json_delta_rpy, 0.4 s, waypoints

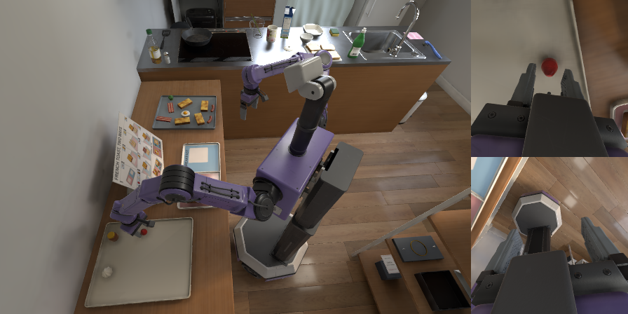R 379 -191 278, 0 0 -100, 0 -100 0, 94. L 470 520 48, 0 0 -100, 17 -99 0, 41. Base. Camera -46 565 1044, 33 -50 -80, -82 -57 2

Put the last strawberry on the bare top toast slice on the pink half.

{"right": {"position": {"x": -0.1, "y": 0.0, "z": 0.0}}, "left": {"position": {"x": 0.4, "y": 0.0, "z": -16.0}, "rotation": {"roll": 0.0, "pitch": -0.1, "yaw": 0.0}}}
